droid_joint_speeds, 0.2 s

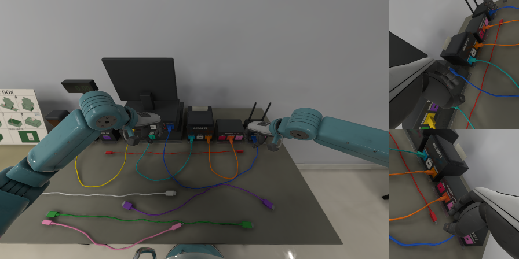R joints 75 63 -79 117 54 -55 35, 495 -242 84, 4 -5 -100, 90 44 1, 21, tips 15 29 125, 21 65 126, 4 65 126. L joints 52 40 -40 124 48 -88 25, 474 151 143, 5 4 -100, -85 53 -2, 26, tips 15 -26 124, 21 -67 126, 4 -68 125. Torso joints 311. Base. Head 0 46. Camera 148 0 518, 70 0 -72, 0 -100 0

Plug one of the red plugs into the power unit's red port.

[-0.05, -0.25, 0.07, 0.08, -0.43, -0.54, 0.92, 0.78, 0.000, 0.000, 0.000, 0.000, 0.000, 0.000, 0.000, 0.000, 0.000, 0.00, -0.07, -0.03, 0.14, -0.37, -0.40, 0.66, 0.73, 0.000, 0.000, 0.000, 0.000, 0.000, 0.000, 0.000, 0.000, 0.000, 0.000, 0.000, 0.000, 0.00, 0.00, 0.00]
